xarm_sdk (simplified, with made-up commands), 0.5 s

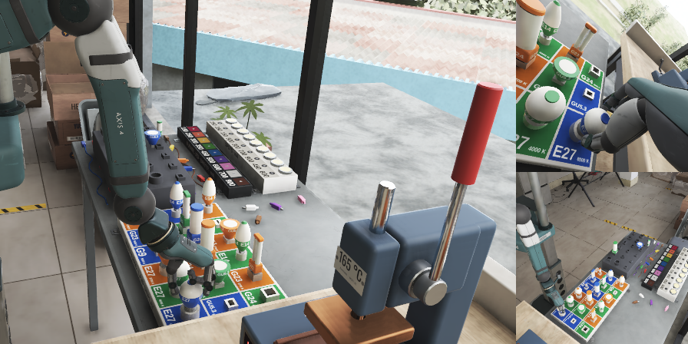R 192 492 101, 0 0 -100, 29 96 0, 31, tips 17 14 124, 14 76 125, 6 44 70. Base. Camera 1010 195 787, -81 41 -42, 41 91 10
arm.set_servo_cartesian([191.7, 491.9, 101.3, -179.8, -0.1, 163.2])
arm.set_gripper_position(276)
arm.move_thumb(17.4, 13.9, 124.4)
arm.move_index(13.7, 76.4, 125.2)
arm.move_middle(6.3, 43.7, 69.6)
base.move(0.0, 0.0, 0.0)

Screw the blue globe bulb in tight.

arm.set_servo_cartesian([192.0, 491.8, 101.4, -179.7, -0.1, 163.1])
arm.set_gripper_position(176)
arm.move_thumb(-5.4, 22.0, 124.7)
arm.move_index(35.3, 67.9, 125.5)
arm.move_middle(6.3, 43.7, 69.0)
